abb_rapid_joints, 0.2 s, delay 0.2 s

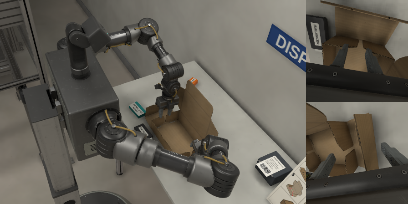R joints 81 45 -111 106 -39 -6 -36, 496 -204 957, 13 43 -89, 4 -90 -43, 110. L joints 89 11 -117 95 -64 2 86, 470 98 963, -8 0 -100, 100 3 -8, 41. Torso joints 884. Base. Camera -132 -946 2260, 32 63 -71, 91 -42 4
T_ROB_R: MoveAbsJ [81.1,45.0,-111.4,106.2,-38.8,-6.2,-35.8], vmax, fine, tool0;
T_ROB_R: g_MoveTo 110.0;
T_ROB_L: MoveAbsJ [89.5,10.6,-116.6,95.5,-63.9,1.9,85.9], vmax, fine, tool0;
T_ROB_L: g_MoveTo 41.2;
Set_torso [884.2];
Set_base [0.0,0.0,0.0];

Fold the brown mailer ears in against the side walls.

T_ROB_R: MoveAbsJ [78.5,44.8,-111.1,102.7,-36.7,-3.3,-38.9], vmax, fine, tool0;
T_ROB_L: MoveAbsJ [88.6,10.2,-116.6,93.1,-63.5,3.3,85.4], vmax, fine, tool0;
T_ROB_L: g_MoveTo 42.1;
